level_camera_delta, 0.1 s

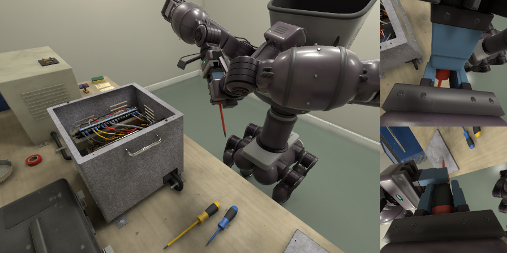R 91 268 561, 17 71 -68, -15 71 69, 30. L 97 293 537, -15 71 69, 98 0 21, 26. Camera 717, 1 61 80, 100 -2 0

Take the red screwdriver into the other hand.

R501500499500500500470 L500499501500500500474
